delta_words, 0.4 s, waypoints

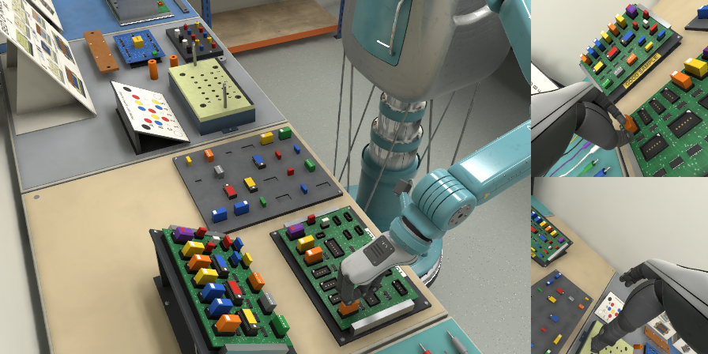R -5 387 965, 0 100 0, -91 0 -42, 96, tips 15 -12 123, 21 106 124, 4 106 125. L 160 725 516, -1 100 0, 91 0 42, 6, tips 15 -29 125, 17 -57 123, 6 -43 74. Base. Camera 780, 1 67 74, 100 -1 0

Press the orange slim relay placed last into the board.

R near 3 tipaway 0 L right 9 down 20 tipright 1 open 8t500500500i497483505m500500500 B500500500
